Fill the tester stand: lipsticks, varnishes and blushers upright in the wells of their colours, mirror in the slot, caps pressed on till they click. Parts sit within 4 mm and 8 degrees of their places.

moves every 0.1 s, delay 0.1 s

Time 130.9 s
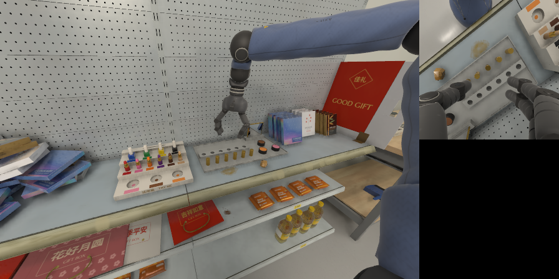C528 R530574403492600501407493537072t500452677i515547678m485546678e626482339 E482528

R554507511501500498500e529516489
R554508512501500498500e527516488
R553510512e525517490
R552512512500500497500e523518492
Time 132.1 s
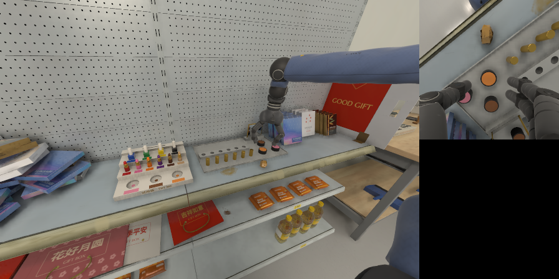C528 R575594417497600501407496536072t500452677i515547678m485546678e647500332 E482528

hold
hold
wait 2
R499506499t500508500i500492500m500492500
R499514499t500512500i500488500m500488500
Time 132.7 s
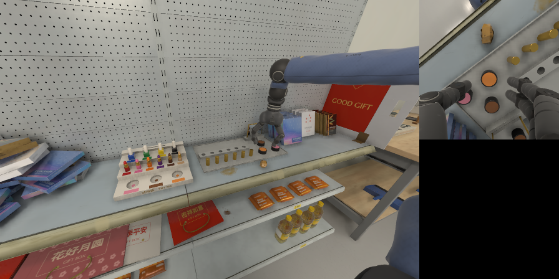C528 R575595417497600502407496536072t500452677i515547678m485546678e648501332 E482528

R499519500t500512500i500488500m500488500e500508505
R499518500t500512500i500488500m500488500
R499514498500499500500t500502499i500498499m500499500
R499510498t500505499i500496499m500497500
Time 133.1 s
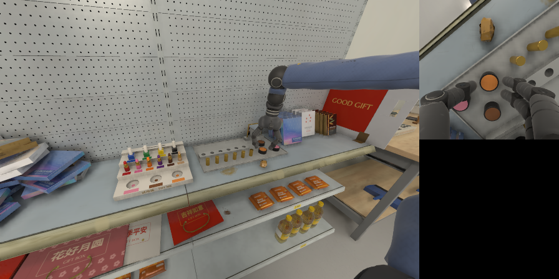C528 R575603417497600501407497536044t500466677i515533678m485532678e648503334 E482528

R499505499t500504500i500495500m500496500
R499501499t500505500i500496500m500497500
Rt500506499i500495499m500495499
R499499499t500509497i500493498m500495498
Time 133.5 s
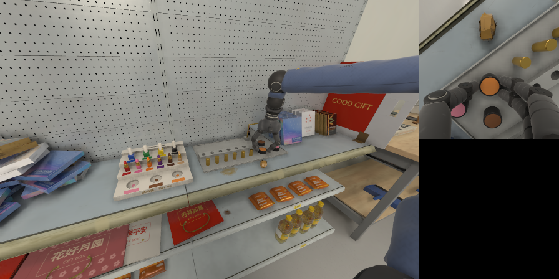C528 R575606417497600501406497535038t500469676i515530678m485529677e648504334 E482528

hold
Rt500510498i500492499m500494499
Rt500509498i500492498
hold
Rm500494499
hold
R499496498
R499493498
R500489499
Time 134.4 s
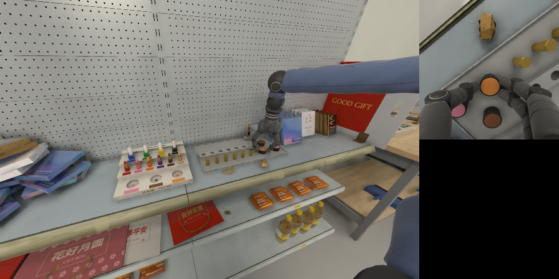C528 R575605417497600501406496535037t500470676i515530678m485529678e648504334 E482528

R500487499
R499489499
R499492498
hold
